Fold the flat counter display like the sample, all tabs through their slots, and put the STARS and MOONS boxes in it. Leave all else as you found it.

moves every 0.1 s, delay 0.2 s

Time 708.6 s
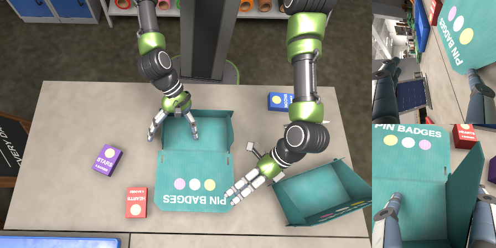C568 R492691319490574434402481494126t500425645i512574647m488574647e467618436 L536672273425535444529593520126t500577645i512426647m488426647e576610383

L497462519t500498501
L502469518501500502500t500497501
L511480513t500496502
L515500500
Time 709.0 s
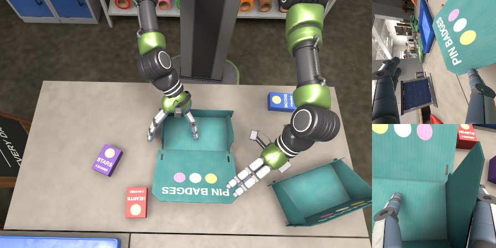C568 R492691320490574434402481494126t500425646i512574647m488574647e467618436 L536660278425536444530593520126t500577644i512426647m488426647e576613391

L512522482t500499500
L505538469t500501500
L500547463
L499544467
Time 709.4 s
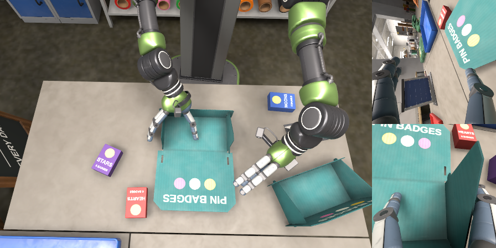C568 R492691320489574433402481494126t500425645i512574647m488574647e467618436 L539662276425535444528594521126t500574646i512426647m488426647e577612390

L499533480
L500520492
L500510499
hold
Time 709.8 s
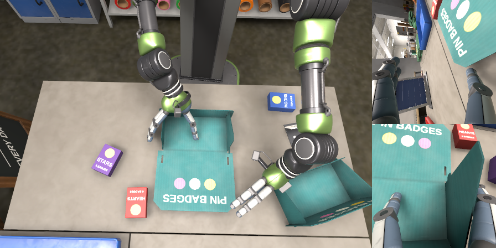C568 R492691319490574434402481494126t500425645i512574647m488574647e467618436 L539676266424534444527594521126t500575646i512426647m488426647e577603372

hold
hold
hold
Rt500499500 L494501499
L488500499501500499500
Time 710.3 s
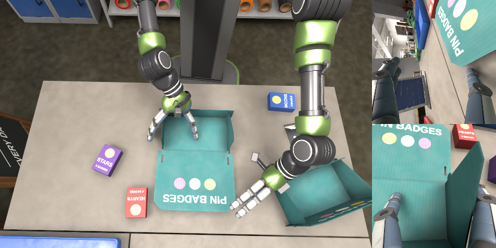C568 R492691320490574434402481494126t500425645i512574647m488574647e467618436 L539677266425535444528594521126t500575646i512426647m488426647e577603371

L488493501
L492484506
Rt500499499 L497472513
L498463519
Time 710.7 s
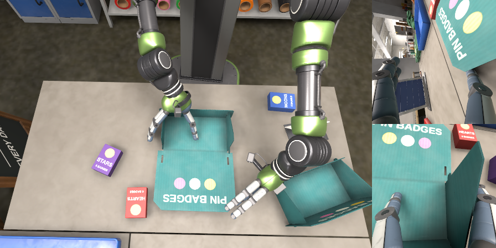C568 R492691320490574434402481494126t500425646i512574647m488574647e467618436 L536676266425536444529593522126t500575646i512426647m488426647e575604372

L498459527t500500499
L498459533
L498464538
L498469539t500499500
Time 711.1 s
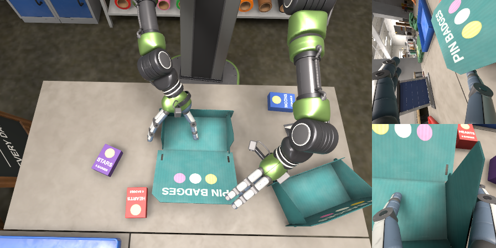C568 R492691320490574434402481494126t500425645i512574647m488574647e467618436 L535663273426536444529593522126t500576645i512426647m488426647e575611385

L498477540
L498483540500501501500
L498487538
L498490536
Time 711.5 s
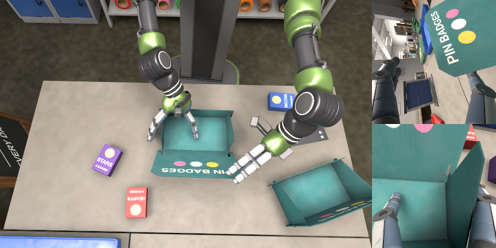C568 R492691320490574434402481494126t500425645i512574647m488574647e467618436 L535655286425536444530593521126t500575645i512426647m488426647e576615400

L498492532t500500501
L498495527
L498496522
L498498517
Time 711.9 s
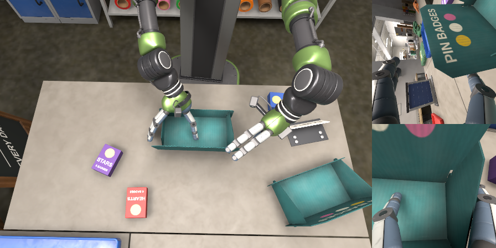C568 R492691320490574434402481494126t500425645i512574647m488574647e467618436 L534652297425536445530593521126t500576645i512426647m488426647e576617410

L498499513
L498500510
Rt500498500 L498500507t500498500
hold
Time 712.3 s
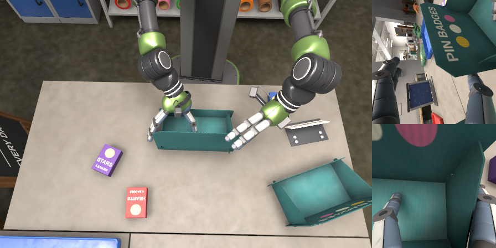C568 R492691320490574434402481494126t500425645i512574647m488574647e467618436 L535651302425536445530593521126t500576645i512426647m488426647e577617415

hold
Lt500498501
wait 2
R499506505 L504500494
R499500505t500498499 L510501489501498502500t500494501i500504500m500504500
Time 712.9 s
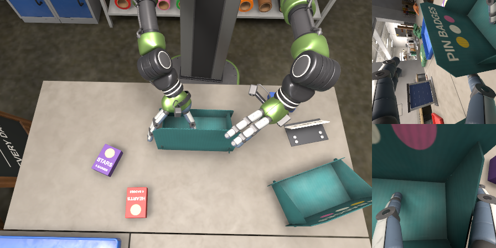C568 R492691320490574434402481494126t500425646i512574647m488574647e467618436 L534651303425536445530593520126t500575645i512426647m488426647e577617416

R499493505 L517503489500493506500t500488500i500512500m500512500
R499487505t500504500i500496500m500496500 L522506495499487510500t500489500m500512500
R495481504500500502500t500513500i500488500m500488500 L523508503498482513500t500490499i500510499m500511499
R489477504499502499500 L523510508498480515500t500490499i500511499m500511499
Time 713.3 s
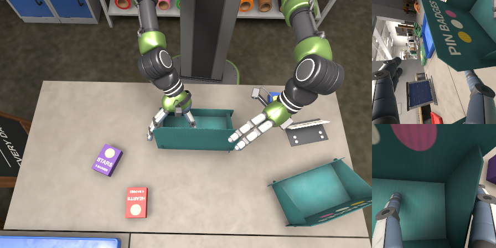C568 R492690320488575435403478493126t500424645i512574647m488574647e467618437 L538652299426534442526594522115t500567646i512434647m488434647e577618415

R482474506498504497500t500511499i500490499m500489499 L520510510498480516500t500490500i500511500m500512500
R477470506498505496500t500511499i500490499m500489499 L518510511498480516500t500496500i500501500m500501500
R472464507497507494500t500512500i500489500m500489500 L516510512499479516500t500491501i500507501m500508501
R468460507497508493500t500508500i500495500m500499500 L515510513499479516500t500497500i500504500m500504500
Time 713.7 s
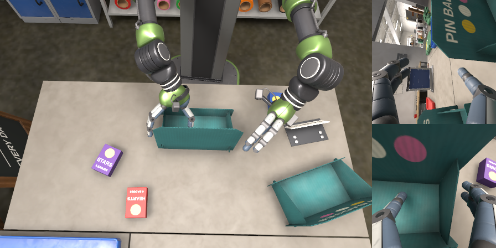C568 R488682322487574434402479496105t500438645i512560647m488559647e466617442 L545655301435521427505597524090t500555646i512447646m488448646e577618425

R462459506496509493500t500509501i500493501m500493501 L514510515499480516500t500496500
R458462503496510493500t500503500i500497500m500496500 L513509516499480516500t500498500m500502500
R454474495496511494500t500503500i500496500 L512509516499480516500t500485499i500511500m500511500
R451488486496512495500t500507500i500496500m500496500 L511509516499480516500t500499500i500501500m500501500
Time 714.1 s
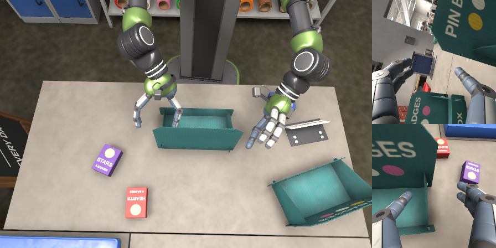C568 R477670324487573433401487505085t500450646i512551647m488552647e468617448 L550658305451510413482596521082t500550646i512451647m488452647e576617435

R452503477497512496500t500519499i500487500m500488500 L511509517499480516500m500498500
R454513471497512497500t500499500i500499500m500499500 L511509517499480516500t500507500i500496500m500495500
R457519468498511497500 L511508517499480516500
R459521467498511498500 L511508517499480516500
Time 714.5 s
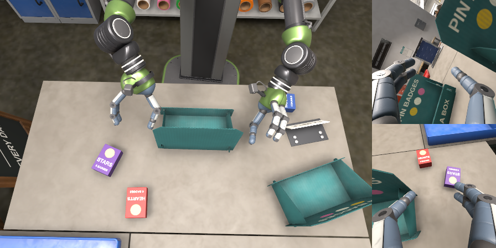C568 R464665320484571432402493516072t500457646i512546647m488546647e469617446 L554660309468503405463592515074t500546646i512454647m488455647e577616441

R464521469498511498500 L511508518499480516500
R468521473498510498500 L511508518499480516500
R476520479498510498500m500501500 L511508518499481517500
R483518485498509498500 L511507517499481516500
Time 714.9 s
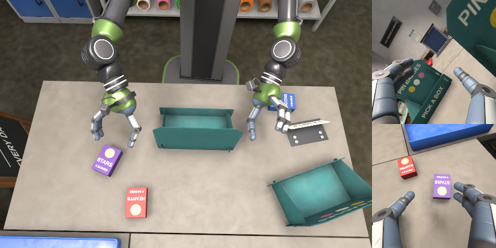C568 R449673308477570433405497530079t500451646i512547647m488547647e467618431 L559663314493498400443582502079t500549646i512452647m488452647e580614449

R490513492 L510506515499483514500
L509504513499486512500
L508503511499488510500
L507504511500489510500
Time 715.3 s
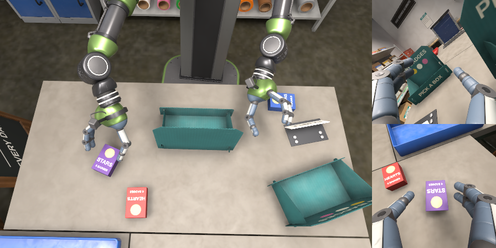C568 R443679303472570434408500538079t500451646i512547647m488548647e465617427 L563665319515498401430571488079t500549646i512452647m488452647e584613451

L508504512500487511500
L510505514500485513500
L511506515500482514500
L511506516499481515500
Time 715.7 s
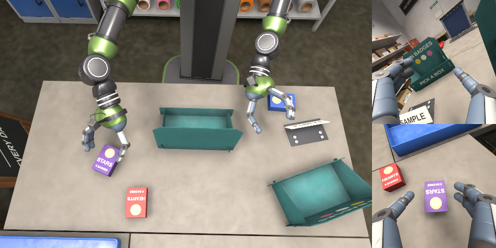C568 R443679303472570434408500539079t500451646i512547647m488548647e465617427 L566667323528500404424562478079t500549646i512452647m488452647e588612451

L511506517499481516500
L511505517499481516500
L511505518500480516500
L510505518500480516500
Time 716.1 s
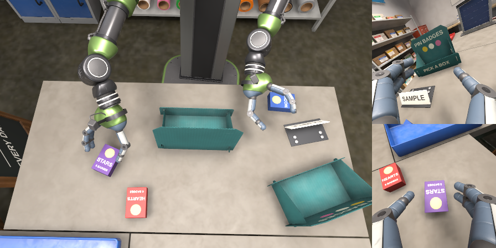C568 R443679303472570434408500539079t500451646i512547647m488548647e465617427 L570669328547506412421548461079t500549646i512452647m488452647e592612449

L509505518500480516500
L509505518500480516500
L509505517500480516500
L509505517500480516500
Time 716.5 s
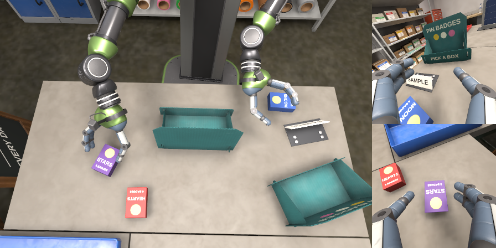C568 R443679303472570434408500539079t500451646i512547647m488548647e465617427 L573671334563517424424534444079t500549646i512452647m488452647e596612446

L508505517500479516500
L507505518500479516500
L507505517500479515500
L507505517500480515500
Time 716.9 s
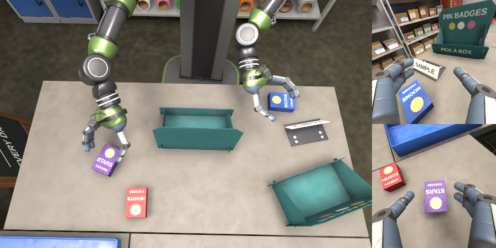C568 R443679303472570434408500539079t500451646i512547647m488548647e465617427 L577673339575530441434521428079t500549646i512452647m488452647e596613443

L507504517500480515500
L506504517499479516500
L505504516499479515500
L505505514500479515500
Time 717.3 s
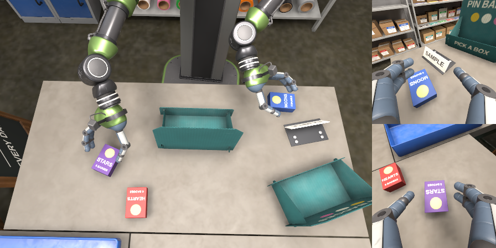C568 R443679303472570434408500539079t500451646i512547647m488548647e465617427 L579675345580544458450511414079t500549646i512452647m488452647e596613442

L504504512500480515500
L504504510500479515500
L503504508499479515500
L502504505499480514500
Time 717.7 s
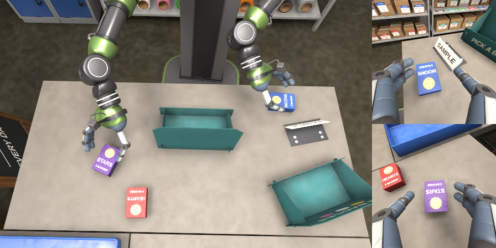C568 R443679303472570434408500539079t500451646i512547647m488548647e465617427 L581677350578558477470503405079t500549646i512452647m488452647e594614441

L501503503500486510500
L501502502500492506500
L500500501
hold
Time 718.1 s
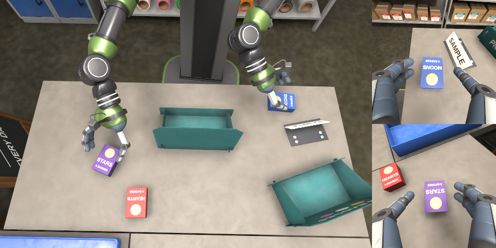C568 R443679303472570434408500539079t500451646i512547647m488548647e465617427 L581679352573568491488500401079t500549646i512452647m488452647e591615441

hold
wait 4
L501499502
hold
hold
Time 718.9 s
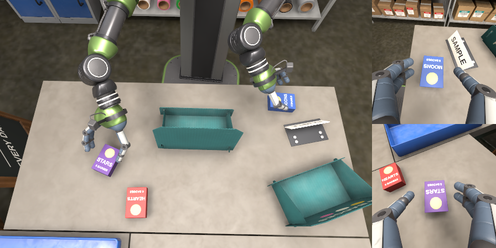C568 R443679303472570434408500539079t500451646i512547647m488548647e465617427 L581679352572569493491500400079t500549646i512452647m488452647e591615440

L500500501
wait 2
R498513495t500501500i500499500m500499500 L507514500t500499500i500501500m500501500
R495527490500501500500t500505500i500497500m500496500 L513528499t500495500i500504500m500504500
R494534487t500507500i500493500m500493500 L517535499t500493500i500507500m500507500
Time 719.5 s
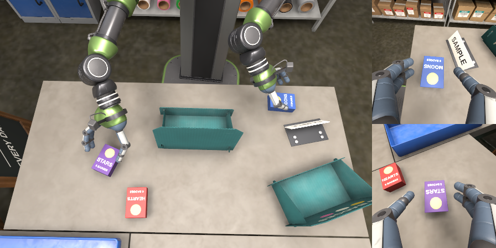C568 R443679303472570434408500539079t500451646i512547647m488548647e465617426 L581679352572569493491500400079t500549646i512452647m488452647e591615441

R494532487t500512500i500489500m500488500 L515533499t500489500i500512500m500512500
R495524491t500512500i500488500m500488500 L511524501t500489500i500512500m500512500
R497515494t500502500i500499500m500499500 L507516501t500498500i500501500m500501500
R499508498t500505499i500496499m500496499 L504508501t500494499i500504499m500504499
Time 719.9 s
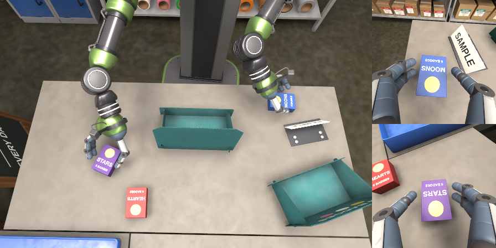C568 R441689298472570434408500539062t500460646i512540647m488539647e463616418 L586690351572569494491500400062t500540646i512461647m488461647e588615440

R500503500t500508498i500494499m500494499 Lt500492498i500506499m500506499
Rt500510498i500492499m500492499 Lt500490498i500508499m500508499
Ri500492499m500492499 Li500508499m500508499
Rt500509499 Lt500492499m500509499
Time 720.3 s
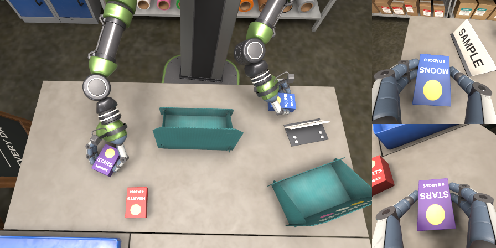C568 R440692297471570434408500539054t500465645i512536646m488536646e462616416 L588693352572569493491500400054t500535645i512464646m488464646e588615440

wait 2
R500494501 L500494501m500508499
R501487501 L500489501499501500500
R504479504499498500500 L499485501498508500500
R509474509499497500500 L498486501496515500500
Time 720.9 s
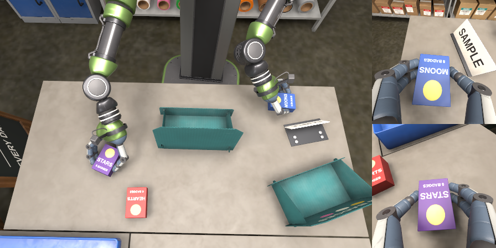C568 R440692297471570434408500540053t500465645i512535646m488535646e462616416 L588692351572570493491500400053t500535645i512465646m488465646e588615440

R518471518499495500500 L496487500495521500500
R527468527499494500500 L494489499494523500500
R536467535499494500500 L492491497494524500500
R541466539499493500500 L491493496494524500500
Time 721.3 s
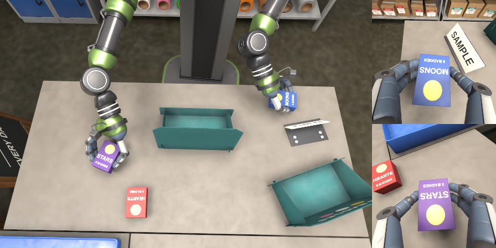C568 R444684301474569433407500536053t500465645i512535646m488535646e465617425 L587687351569569479475496403053t500535645i512465646m488465646e593612448

R544467542499493499500 L489494496494524500500
R546467542499493499500 L488495496494524499500
R547468542499493499500 L487494496494524499500
R549469540499493500500 L487493495495524499500
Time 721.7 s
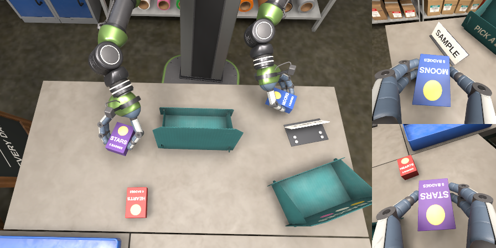C568 R457673313479569430404501529053t500465645i512535646m488535646e469617442 L583685349561567457450490414053t500535645i512465646m488465646e596609455

R554473534499492500500 L487492495496522499500
R559480527500492499500 L487492494497520499500
R564490517500491499500 L486491493498519499500
R567501508500491499500 L485490492499518499500
